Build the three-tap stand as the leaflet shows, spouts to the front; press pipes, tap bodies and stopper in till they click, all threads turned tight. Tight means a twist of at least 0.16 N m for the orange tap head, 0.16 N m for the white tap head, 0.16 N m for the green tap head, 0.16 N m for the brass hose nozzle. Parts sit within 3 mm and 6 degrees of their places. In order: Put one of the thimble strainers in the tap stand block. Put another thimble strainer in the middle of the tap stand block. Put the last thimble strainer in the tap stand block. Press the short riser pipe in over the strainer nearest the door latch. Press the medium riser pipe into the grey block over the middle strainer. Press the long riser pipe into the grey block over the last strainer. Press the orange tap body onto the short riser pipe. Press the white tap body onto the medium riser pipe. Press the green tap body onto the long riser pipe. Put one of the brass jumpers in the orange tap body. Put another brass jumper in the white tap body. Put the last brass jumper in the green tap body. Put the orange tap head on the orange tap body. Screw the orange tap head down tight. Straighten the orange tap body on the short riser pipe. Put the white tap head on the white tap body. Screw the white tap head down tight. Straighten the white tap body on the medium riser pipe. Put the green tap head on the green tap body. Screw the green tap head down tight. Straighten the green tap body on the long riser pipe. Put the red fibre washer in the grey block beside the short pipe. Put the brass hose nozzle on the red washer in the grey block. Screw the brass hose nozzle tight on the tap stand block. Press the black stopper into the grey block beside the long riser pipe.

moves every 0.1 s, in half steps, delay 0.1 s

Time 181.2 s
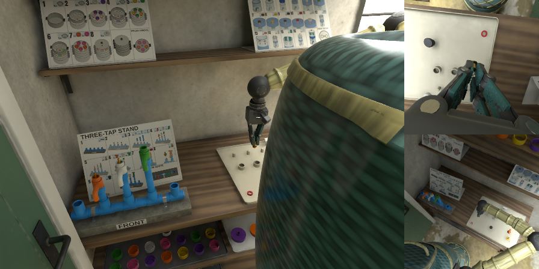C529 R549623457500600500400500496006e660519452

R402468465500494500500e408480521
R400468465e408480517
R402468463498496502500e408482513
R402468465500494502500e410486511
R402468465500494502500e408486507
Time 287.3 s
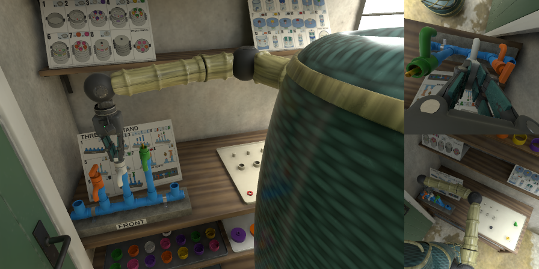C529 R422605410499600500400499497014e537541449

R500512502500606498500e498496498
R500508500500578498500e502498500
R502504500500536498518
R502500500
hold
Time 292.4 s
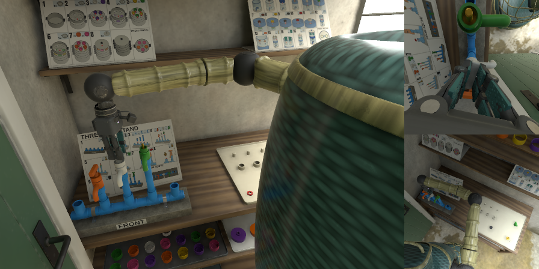C529 R423605410499600501473500404014e537545449

R500534502498598498500e498520500
R498534502498598498500e500512500
R500534500498596498500e498514500
R500534500498596498500e498518500
R500534500498598498500e500514500
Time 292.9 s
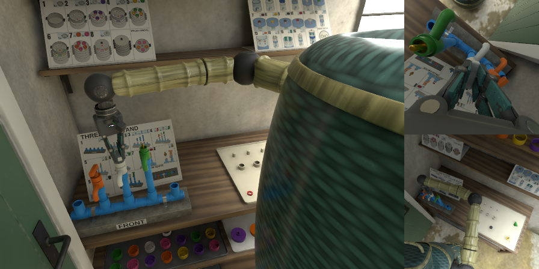C529 R423605410499600500408499462014e537545450

R500532500498598498500e498516500
R500532502498572498500e498520500
R498532502498534498500e498516502
Re500516500
hold
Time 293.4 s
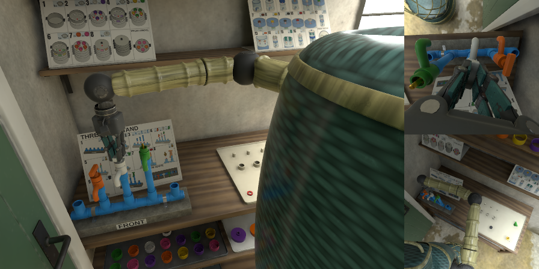C529 R423605410499600501401499511014e537545449

hold
R500530500
R500516500
R500504500498502498540
R500500500498502498540
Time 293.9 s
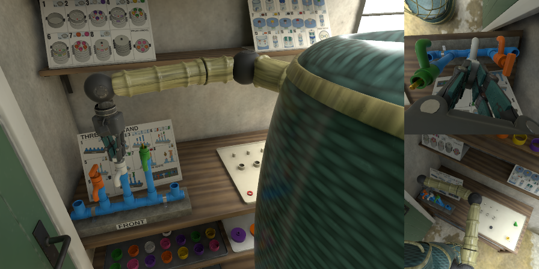C529 R423605410500600500401500511015e537545450

R500500500500502500540
R500498500500500500530
hold
hold
hold
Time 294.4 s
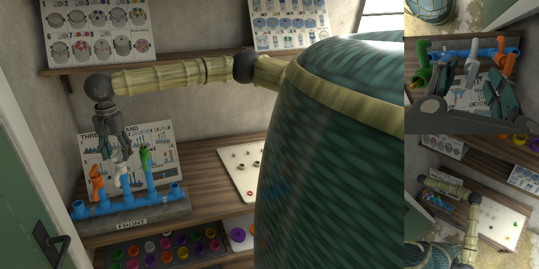C529 R423605410500600500401500512060e537544449

R500500498
R500502498
R500518500e498518500
R500536500
R500550500
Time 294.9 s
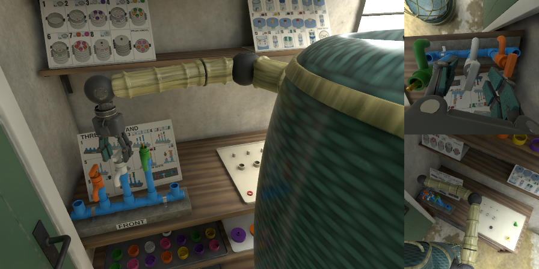C529 R423609410500600500401500512060e537547449

R500552500
R500546500
R500534500
R502518500
Re504516502
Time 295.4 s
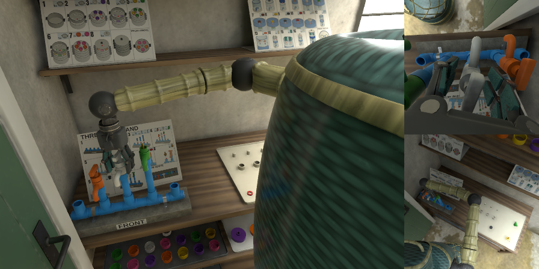C529 R423619410500600500401500512060e536550449

R500500498
R500500498500500500460
R500500500500500500460
R500500500500500500460
R500500500500500500465
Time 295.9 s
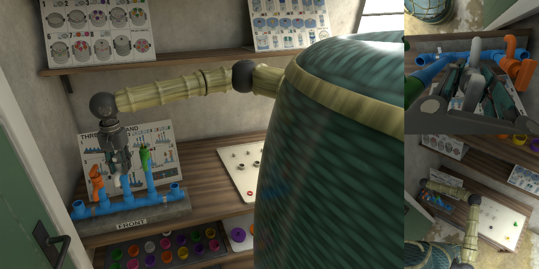C529 R423619410500600500401500512033e537552449

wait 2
R500496500
R500492500500496500500
R500492500500478500500
R500498500500460500500
R500502500500470500500
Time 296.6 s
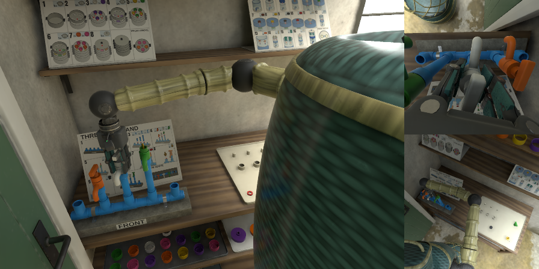C529 R423618410500600499400500500033e536551449

R500506498
hold
R500502500
R500502500
hold
hold
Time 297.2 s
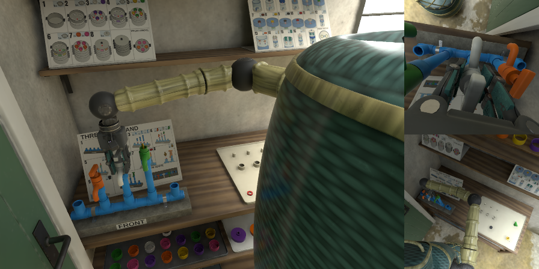C529 R423619410500600500400500491033e536551449

R500498500
R500494500500498500500
R500492500500494500500
R500496500500490500500
R500502498
R500506498
R500504500
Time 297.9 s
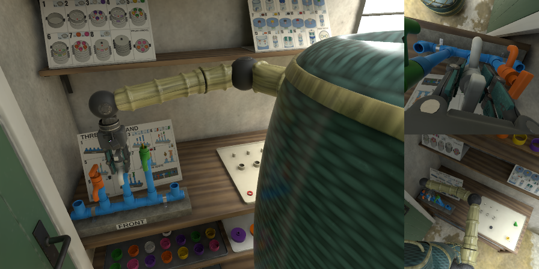C529 R423619410500600500401500486033e536550449

hold
hold
R500508500
R500516500e502528500
R500520500
R500522500
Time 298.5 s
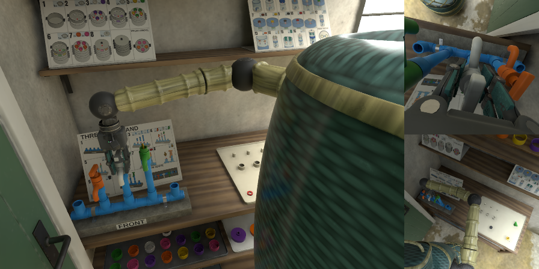C529 R423619410500600500401500486033e536552449

hold
hold
R500516502500500500500
R500510502
hold
hold
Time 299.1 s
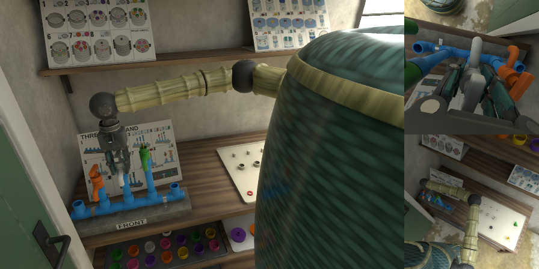C529 R423619410500600500401500486033e536552449

R500508502500500500519
hold
R500506500
hold
hold
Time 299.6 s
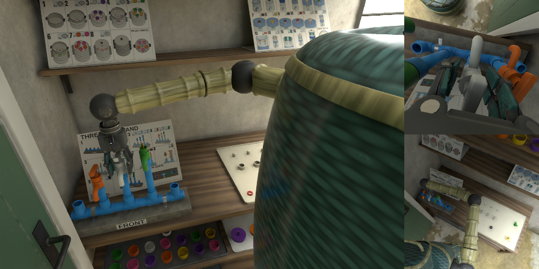C529 R422621410500600499401500486052e536553449

hold
hold
R500468500
R500434500e502464502
R500410498
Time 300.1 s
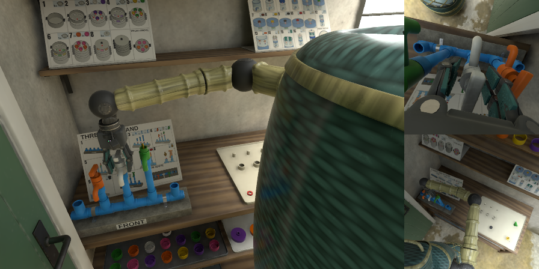C529 R422616410500600500401500486052e536551449

R504404500e506450502
R526412512500496500500e524462514
R552432524500494500500e550468528
R576454537500492500500e570474539
R590478541500492500488e586494545
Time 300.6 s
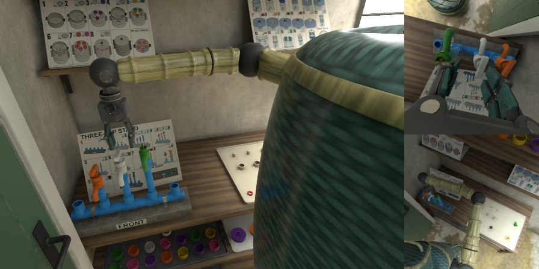C529 R430594414499600500401500483052e542539453

R594492543500492498500e594502545
R596502545498490498500e596502541
R594510543498490498500e598504537
R596516543500490498500e598510533
R594522543500490498500e598514529
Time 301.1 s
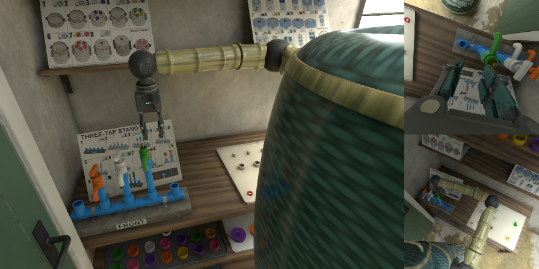C529 R455593425499600500403499474040e567538464

R592526543500492498500e594514523
R592530543500492498500e596516519
R592530543500490498500e596518515
R590528543500490498500e594518511
R590530541500492498500e596518507
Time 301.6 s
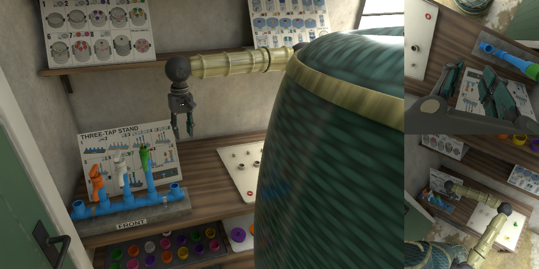C529 R481600437499600500406500466040e594543470

R590530541498492498500e598518503
R590532541498492498500e600516499
R590530543500490500500e600516495
R590530541500490500500e598516491
R590528541500492498500e596510487
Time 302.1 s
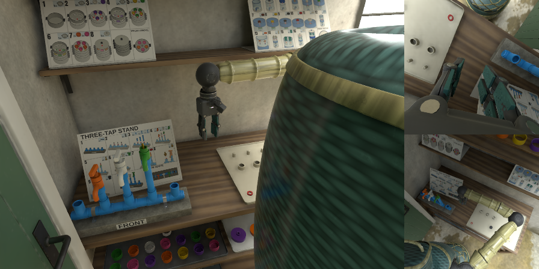C529 R505609449499600500409499458040e622548471

R588530541500492498500
R584528539500492498500
R578526535500492500500
R560520527500494500500
R542512518500496498500
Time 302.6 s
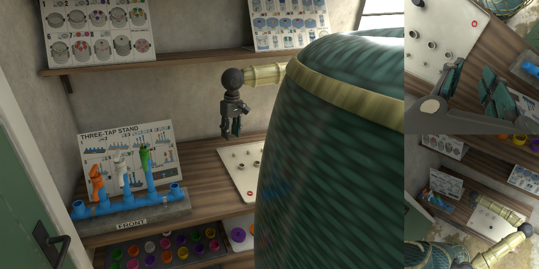C529 R528617460499600499413499451040e646549466

R518506508
R502502502
Re502522498
Re504522498
hold
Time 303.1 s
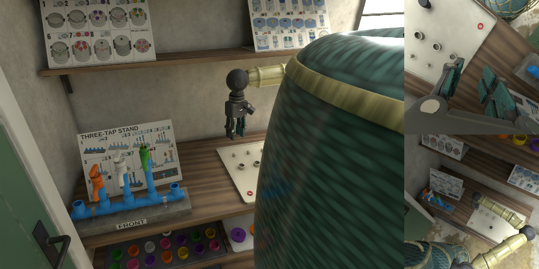C529 R532618461500600499413500450040e652551464

hold
hold
hold
hold
R498500498
hold
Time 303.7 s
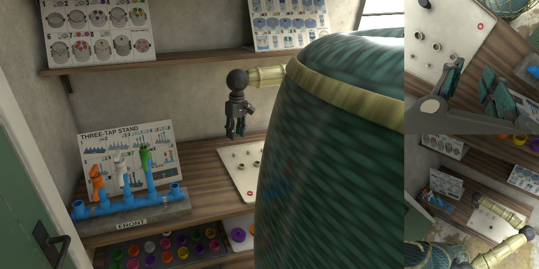C529 R532618461500600499413500450040e652551464

hold
hold
R496498500 B500500499
R490498498500498500500 B500500496
R486500496e490506504 B500500491
